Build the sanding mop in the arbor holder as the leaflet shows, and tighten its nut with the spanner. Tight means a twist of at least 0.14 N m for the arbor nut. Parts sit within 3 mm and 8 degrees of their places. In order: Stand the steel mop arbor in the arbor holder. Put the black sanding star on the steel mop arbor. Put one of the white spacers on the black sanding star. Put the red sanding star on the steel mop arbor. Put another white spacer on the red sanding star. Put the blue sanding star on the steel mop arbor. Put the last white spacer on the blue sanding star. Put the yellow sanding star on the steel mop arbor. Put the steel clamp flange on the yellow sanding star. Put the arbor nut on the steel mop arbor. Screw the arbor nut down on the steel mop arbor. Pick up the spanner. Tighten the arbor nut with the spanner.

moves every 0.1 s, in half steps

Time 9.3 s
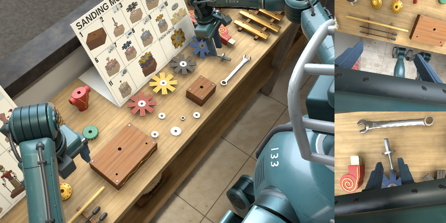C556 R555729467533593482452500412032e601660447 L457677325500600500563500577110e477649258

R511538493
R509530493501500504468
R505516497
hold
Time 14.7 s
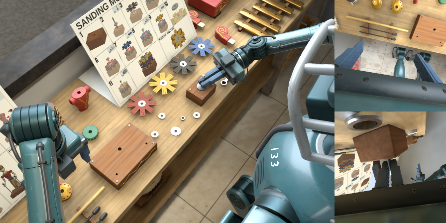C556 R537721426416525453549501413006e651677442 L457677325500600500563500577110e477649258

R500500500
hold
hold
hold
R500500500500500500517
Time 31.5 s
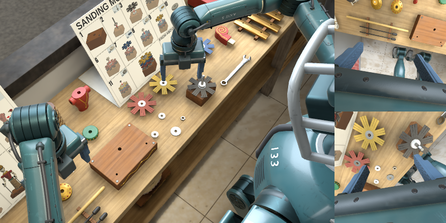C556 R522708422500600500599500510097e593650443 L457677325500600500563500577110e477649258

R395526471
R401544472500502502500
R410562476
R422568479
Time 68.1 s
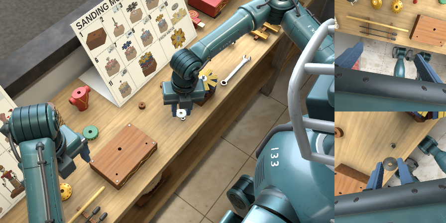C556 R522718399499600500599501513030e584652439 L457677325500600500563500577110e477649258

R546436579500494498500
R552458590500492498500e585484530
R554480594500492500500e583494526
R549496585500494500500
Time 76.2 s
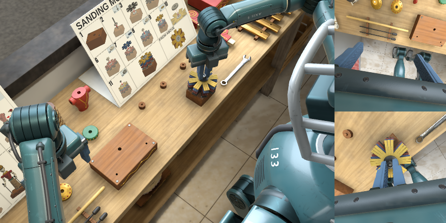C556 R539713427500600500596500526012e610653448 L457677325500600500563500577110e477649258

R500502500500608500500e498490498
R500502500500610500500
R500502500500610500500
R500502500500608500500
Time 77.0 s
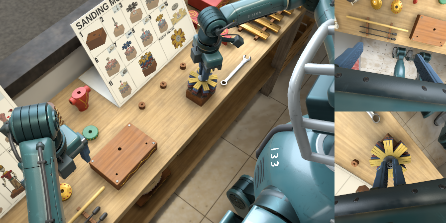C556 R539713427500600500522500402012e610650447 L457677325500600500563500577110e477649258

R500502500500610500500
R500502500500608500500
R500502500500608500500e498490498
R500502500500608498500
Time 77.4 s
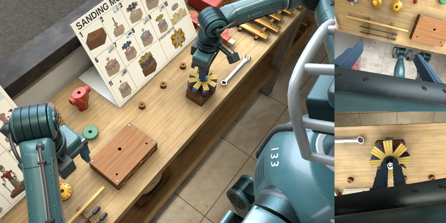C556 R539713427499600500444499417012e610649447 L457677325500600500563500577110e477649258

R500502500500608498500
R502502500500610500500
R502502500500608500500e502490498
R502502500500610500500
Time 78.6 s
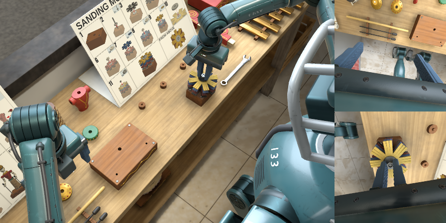C556 R539713427499600500413499550017e610645446 L457677325500600500563500577110e477649258

R500500500500450498500
R500500500500408498500
R500500500500388500500e500508502
R500500500500384500500
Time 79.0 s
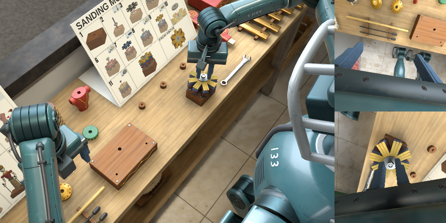C556 R539713427500600500400500496021e610647447 L457677325500600500563500577110e477649258

R500500500500382500500
R500500500500382500500e500504500
R500500500500384500500
R498498500500384500500
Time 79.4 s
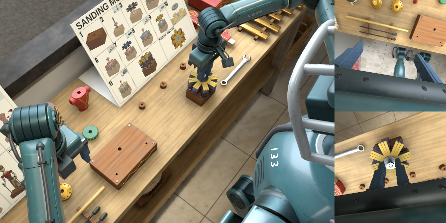C556 R539713427500600500431500427021e610648447 L457677325500600500563500577110e477649258

R500500500498384500500
R500500500498382500500
R500500500500382500500e502506502
R500500500500382500500
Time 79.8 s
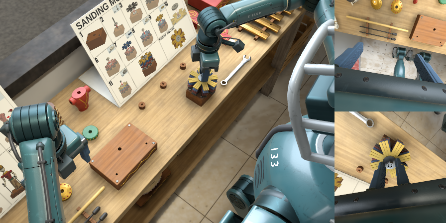C556 R539713427500600499511499401021e610651447 L457677325500600500563500577110e477649258

R500500500500382500500
R500502500500382500500e500502500
R500500500500382500500
R500498500500384500500
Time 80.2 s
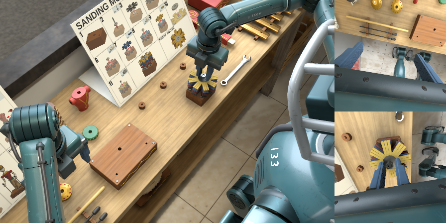C556 R539713427500600500583500445021e610651447 L457677325500600500563500577110e477649258

R500500502500382500500
R500500502500382500500
R500500500498382500500e498502500
R500500500500382498500
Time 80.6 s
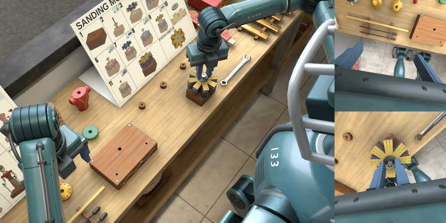C556 R539713427500600500596500529021e611653448 L457677325500600500563500577110e477649258

R500500500500384500500
R500500498500384500500
R500500500500382500500
R500500500500390500488e498502500
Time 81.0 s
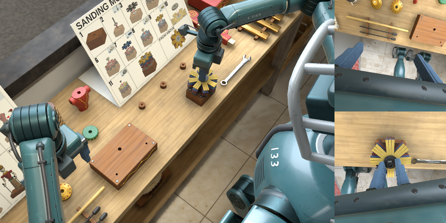C556 R539713427500600500529500596021e611655448 L457677325500600500563500577110e477649258

R500500502500432500500
R500500500500474500500
hold
R500500500500508500500
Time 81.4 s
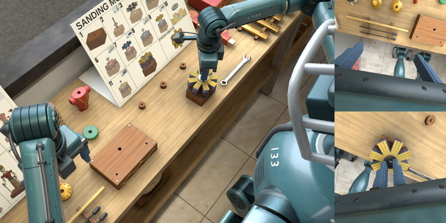C556 R539713427500600500499500600012e611655448 L457677325500600500563500577110e477649258

R500500500500550500496
R500500500500592500500
R500500500500614500500e496490497
R500500500500618500500
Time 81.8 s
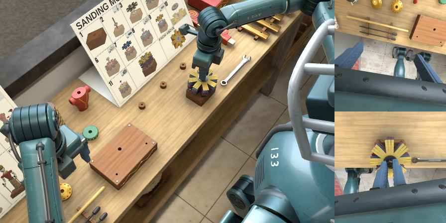C556 R539713427500600500553500585012e610654448 L457677325500600500563500577110e477649258

R500500500500616500500
R500500502500616500500
R500500502500618500500e496490497
R500500502500618500500
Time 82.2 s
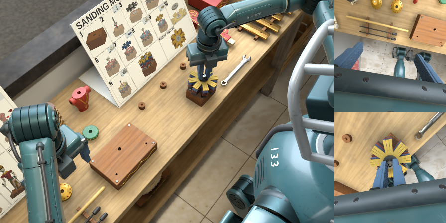C556 R539713427500600499599500514012e610653448 L457677325500600500563500577110e477649258

R500502500502616500500
R502502500502616500500
R502502502500616500500e500490498
R502502502500618500500
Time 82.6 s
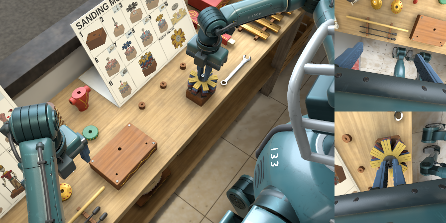C556 R539713427500600500574500433012e610651447 L457677325500600500563500577110e477649258

R502502500500618498500
R502502500500618498500
R502502500502616498500
R502502500502616500500e498488498
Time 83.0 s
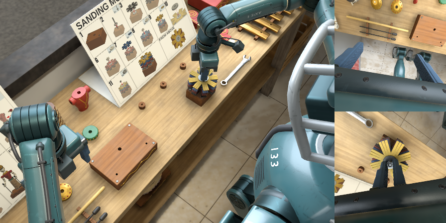C556 R539713427500600500497500400012e610651447 L457677325500600500563500577110e477649258

R502502500500618500500
R502502500500618500500
R502502500500616498500e498492498
R502502500500616498500
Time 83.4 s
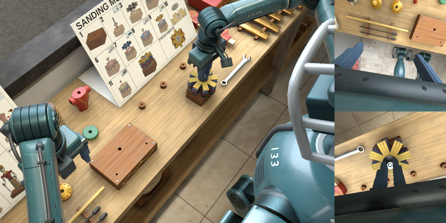C556 R539713427500600500421499438012e610648447 L457677325500600500563500577110e477649258

R502502500500618498500
R502502500502618498500e495484495
R502502500502616498500
R502502500500610500500
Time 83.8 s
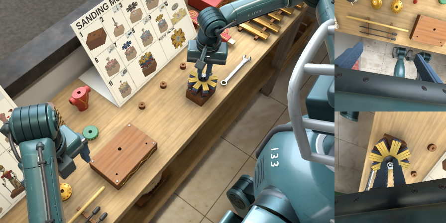C556 R539713427500600500402500521012e610646446 L457677325500600500563500577110e477649258

R500502500500570500500
hold
hold
R502502500500500500500
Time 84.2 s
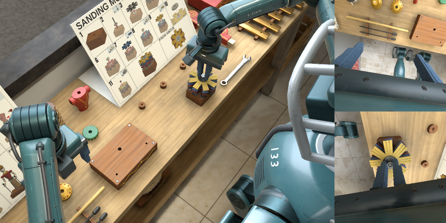C556 R539713427500600500413500550012e610645446 L457677325500600500563500577110e477649258

hold
hold
R500502500500498500514
R500500500500492500509
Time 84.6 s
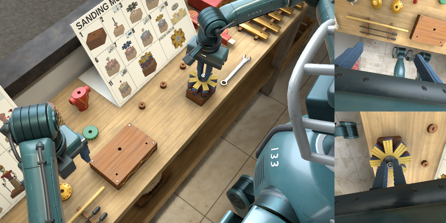C556 R539713427500600500413500550017e610646446 L457677325500600500563500577110e477649258

R500500500500450500500
R500500500500406500500
R500500500500386500500e500508502
R500498500500384500500
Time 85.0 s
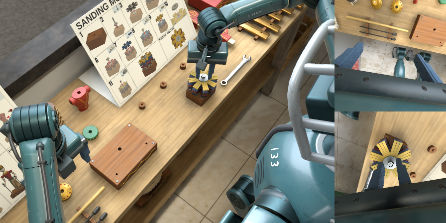C556 R539713427500600500400500495021e610647447 L457677325500600500563500577110e477649258

R498498500500384500500
R498500500500384500500e502508502
R500500500500382500500
R500500500500382500500
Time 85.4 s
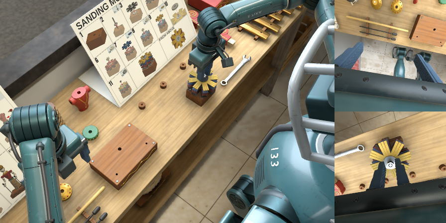C556 R539713427500600500440500420021e610649447 L457677325500600500563500577110e477649258

R500500500500384500500e498502500
R500500500498384498500
R500500500498382500500
R500502500500384500500
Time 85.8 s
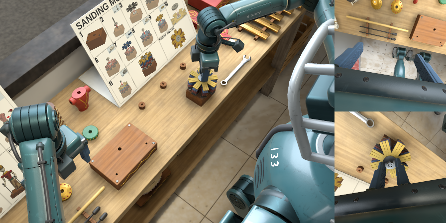C556 R539713427500600500522500402021e610650447 L457677325500600500563500577110e477649258

R500500500500382500500
R500500500500382500500e500502500
R500500500500382500500
R500498500500384500500
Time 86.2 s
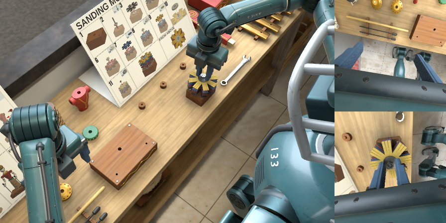C556 R539713427500600500584500445021e610652448 L457677325500600500563500577110e477649258

R500500500498384500500
R500500500498384500500e498502500
R500500500500382500500
R500500500500382500500
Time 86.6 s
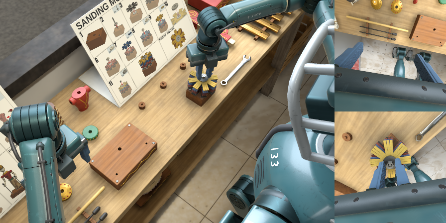C556 R539713427500600500592500539021e610653448 L457677325500600500563500577110e477649258

R500502500500382500500
R500500500500382500500
R500500500500384500500e498500500
R500500500500392500488
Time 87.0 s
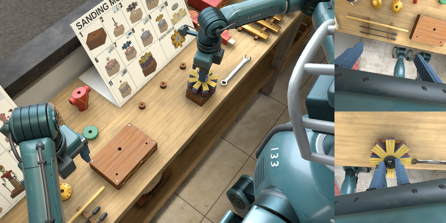C556 R539713427500600500539500592021e611655448 L457677325500600500563500577110e477649258

R500498500500432500500
R500500500500474498500
R500500500
R500500500500508500500
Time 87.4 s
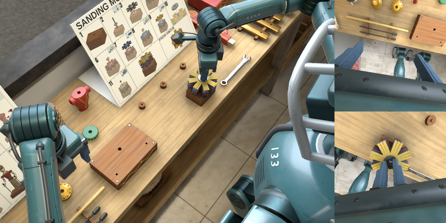C556 R539713427500600500499500600012e610655448 L457677325500600500563500577110e477649258

R500500500500550500496
R500500500500594500500
R500500500502612500500e498490498
R500500500502614500500
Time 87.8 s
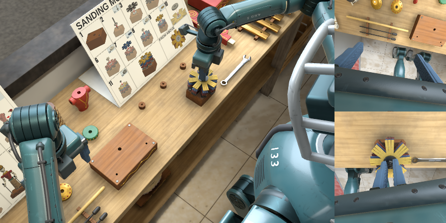C556 R539713427500600500553500585012e610654448 L457677325500600500563500577110e477649258

R500500500500616500500
R500500502500618500500
R500500502500618500500e502494500
R500500500502616500500
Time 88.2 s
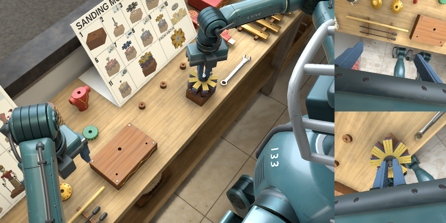C556 R539713427500600500597500524012e610653448 L457677325500600500563500577110e477649258

R502500500502616500500
R502500502500616500500e500490498
R502500502500618500500
R500500500500618500500
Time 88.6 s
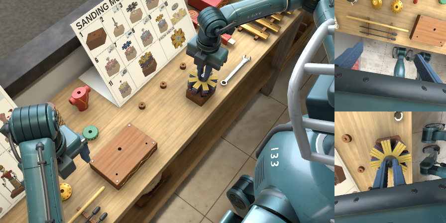C556 R539713427500600500574500433012e610652448 L457677325500600500563500577110e477649258

R502500500502618500500
R502500500502616498500e498488498
R502500502500616498500
R502502502500616500500
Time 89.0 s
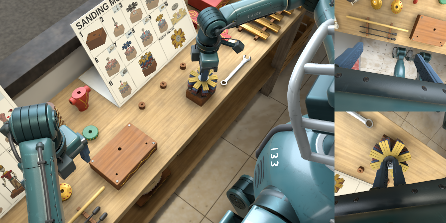C556 R539713427500600500497500400012e610650447 L457677325500600500563500577110e477649258

R502500500502618500500e500490498
R502502500502618500500
R502502500500618498500
R502502500500616498500e496490497
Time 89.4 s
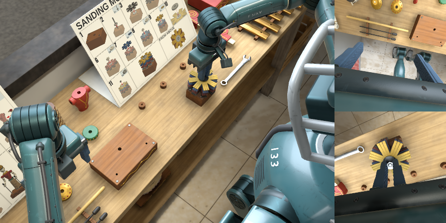C556 R539713427500600500421500439012e610649447 L457677325500600500563500577110e477649258

R502502500500616500500
R502502500502618500500
R500502500500618498500e495486495
R500502500500608498500
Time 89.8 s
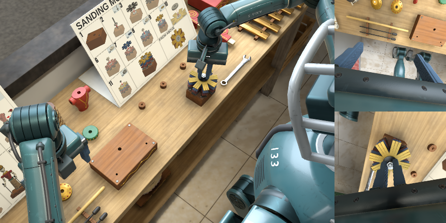C556 R539713427500600500402500520012e610646446 L457677325500600500563500577110e477649258

R502502500500570500500
hold
R502500500500504500500
hold
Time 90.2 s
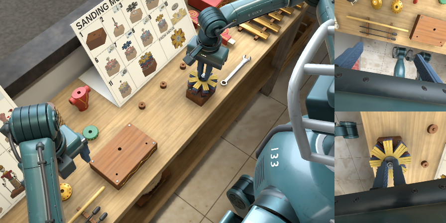C556 R539713427500600500413500549012e610645446 L457677325500600500563500577110e477649258

hold
R500500500500500500514
R500500500500492500509
R500500500500450498500
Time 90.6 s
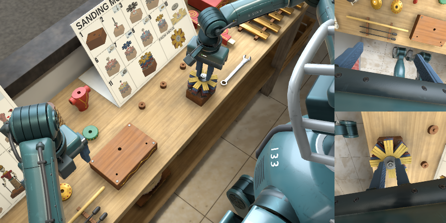C556 R539713427500600500410500544021e610646446 L457677325500600500563500577110e477649258

R500500500500408498500
R500500500500388500500
R500500502500384500500e502506502
R500500500500384500500
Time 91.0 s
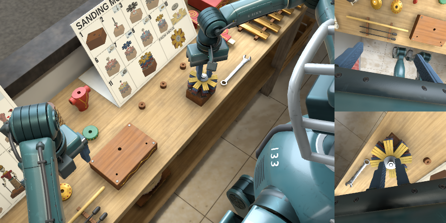C556 R539713427500600500407500464021e610648447 L457677325500600500563500577110e477649258

R498500500498382500500
R500500500498382500500
R500500500500382500500e500502500
R500500498500382500500
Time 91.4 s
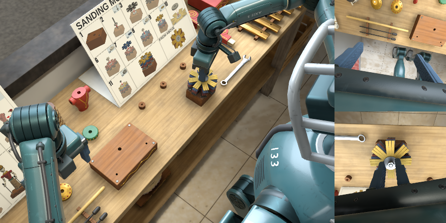C556 R539713427500600500458500409021e610649447 L457677325500600500563500577110e477649258

R498500500500384500500
R500500502500384500500
R500500500498382500500
R500500498498382500500e498502500
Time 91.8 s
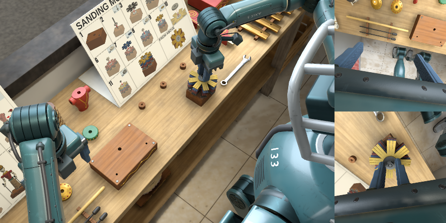C556 R539713427500600500543500410021e610651447 L457677325500600500563500577110e477649258

R500500500500384500500
R500500500500382500500
R500502500500382500500
R500500502500384500500
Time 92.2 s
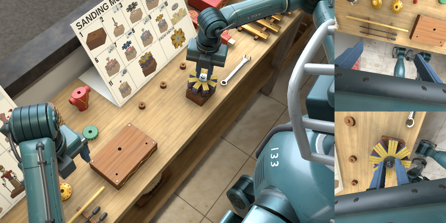C556 R539713427500600500597500475021e610653448 L457677325500600500563500577110e477649258

R500500500500384498500e498500500
R500500500498382498500
R500500500498384500500
R500500500498382500500
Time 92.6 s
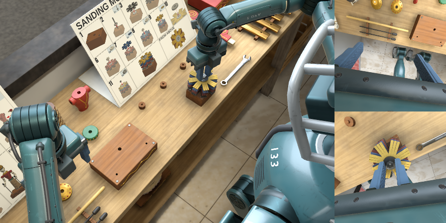C556 R539713427500600500575500566021e610654448 L457677325500600500563500577110e477649258

R500500500500382500500e498500500
R500500500500382500500
R500500500500390500488
R500500500500432500500
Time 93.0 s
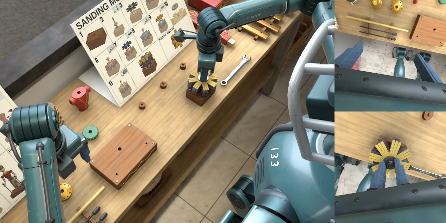C556 R539713427500600500504500600015e610655448 L457677325500600500563500577110e477649258

R500500500500474500500
hold
R500500500500508500500
R500500500500550500496
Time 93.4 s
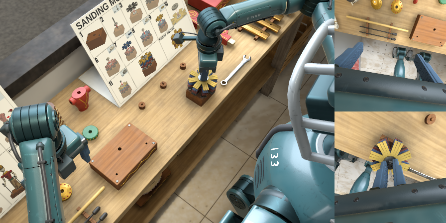C556 R539713427500600500501500600012e610655448 L457677325500600500563500577110e477649258

R500500500500592500500
R500500500500612500500e498488498
R500500500502618500500
R500500500502618500500
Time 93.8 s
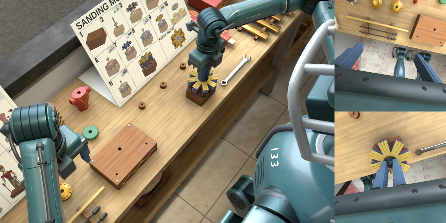C556 R539713427500600500578500563012e610654448 L457677325500600500563500577110e477649258

R500500502500616500500
R500500502500618500500
R500500502502618500500e498488498
R500500502502616500500
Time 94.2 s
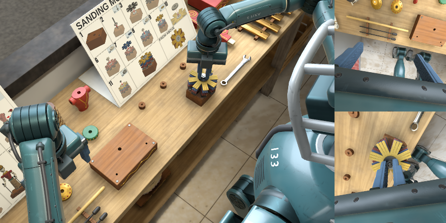C556 R539713427500600500598500482012e610653448 L457677325500600500563500577110e477649258

R502500502502618500500
R502500502502618500500
R502500502502616500500
R502500502502618500500e498488498
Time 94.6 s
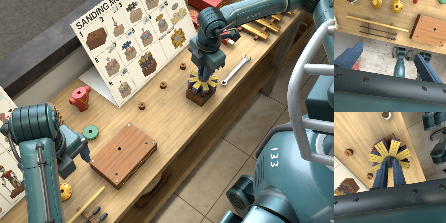C556 R539713427500600499549500413012e610652448 L457677325500600500563500577110e477649258

R502500502502618500500
R502500500502616500500
R502500500502618498500
R502500500500618498500e498490498
